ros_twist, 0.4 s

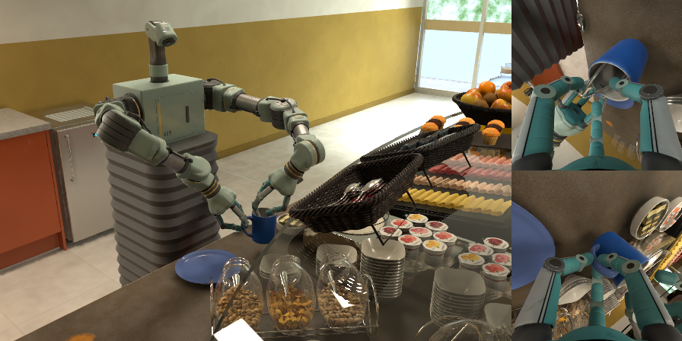R 479 -58 107, 34 48 -81, 47 66 59, 5, tips 0 -14 145, 7 5 146, -7 5 146. L 510 -2 163, -54 -29 -79, 67 42 -62, 44, tips 0 30 147, 26 -15 147, -26 -15 147. Camera 1482 -1088 827, -63 69 -35, 74 67 -1

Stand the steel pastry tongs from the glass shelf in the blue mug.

right_twist: {linear: {x: 0.000, y: 0.000, z: 0.000}, angular: {x: 0.00, y: 0.00, z: 0.00}}
right_gripper: {position: 0.016}
right_thumb: {thumb_x: 0.000, thumb_y: 0.000, thumb_z: 0.000}
right_index: {index_x: 0.000, index_y: 0.000, index_z: 0.000}
right_middle: {middle_x: 0.000, middle_y: 0.000, middle_z: 0.000}
left_twist: {linear: {x: 0.033, y: 0.018, z: 0.066}, angular: {x: 0.00, y: 0.00, z: 0.00}}
left_gripper: {position: 0.050}
left_thumb: {thumb_x: 0.000, thumb_y: 0.007, thumb_z: 0.000}
left_index: {index_x: 0.007, index_y: -0.003, index_z: 0.000}
left_middle: {middle_x: -0.006, middle_y: -0.004, middle_z: 0.000}
